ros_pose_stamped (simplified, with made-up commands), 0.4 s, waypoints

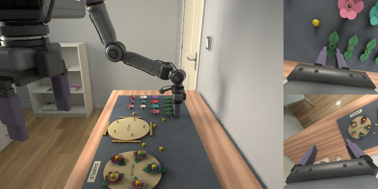R 325 -430 373, 0 0 -100, 0 100 0, 94. L 476 319 38, 0 0 -100, -26 97 0, 27. Base. Camera 580 -662 530, -28 89 -37, 96 29 -1
right_pose: {position: {x: 0.3254, y: -0.4296, z: 0.3735}, orientation: {x: 0.000, y: 1.000, z: 0.000, w: 0.000}}
right_gripper: {position: 0.0940}
left_pose: {position: {x: 0.4758, y: 0.3191, z: 0.0378}, orientation: {x: 0.132, y: -0.991, z: 0.000, w: 0.000}}
left_gripper: {position: 0.0274}
base: {forward: 0.0000, left: 0.0000, turn_left: 0.000}

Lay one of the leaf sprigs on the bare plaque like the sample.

left_pose: {position: {x: 0.4724, y: 0.3143, z: 0.0555}, orientation: {x: 0.132, y: -0.991, z: 0.000, w: 0.000}}
left_gripper: {position: 0.0261}
base: {forward: -0.0001, left: 0.0001, turn_left: 0.000}
